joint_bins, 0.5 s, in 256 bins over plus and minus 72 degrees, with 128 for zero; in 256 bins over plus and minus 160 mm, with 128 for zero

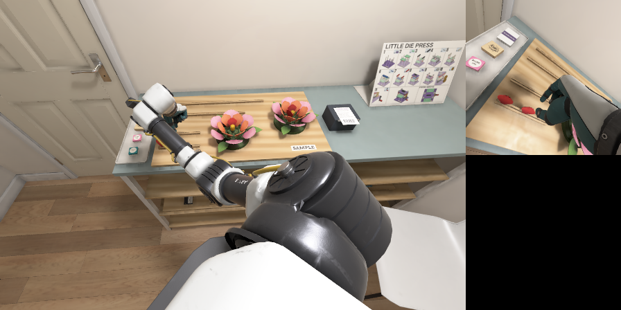R joints 34 11 74 -14 -87 47, 569 -381 121, -6 8 -100, 60 -79 -10, 6, tips 15 32 124, 15 62 125, 7 43 74, -10 40 66, -21 39 59. Torso joints 446. Base. Head -53 53. Camera 37 -64 691, 36 -48 -80, -80 -60 0

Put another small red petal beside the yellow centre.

128 126 119 123 133 136 16 128 128 128 128 128 128 128 128 128 128 128 128 128 128 128 128 128 128 128 128 128
